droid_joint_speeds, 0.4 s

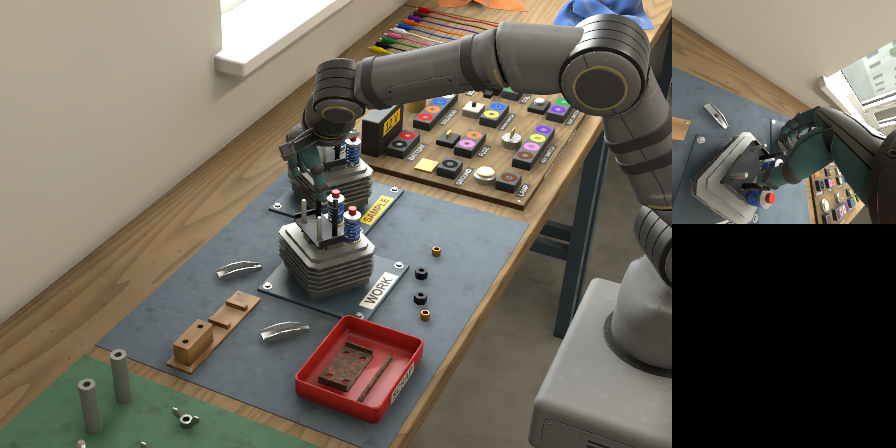R joints -33 25 -26 90 -27 49 60, 561 25 168, -7 -10 -99, 81 -59 0, 65, tips 13 2 105, 17 78 105, 3 81 105. Torso joints 499. Base. Camera 9 1082 887, 36 -75 -55, -90 -44 2

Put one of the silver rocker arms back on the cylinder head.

[0.14, 0.44, 0.08, -0.38, 0.17, -0.12, 0.09, 0.58, 0.000, 0.021, 0.001, 0.000, -0.032, -0.001, 0.000, -0.036, 0.000, 0.000, 0.000, 0.000, 0.000]
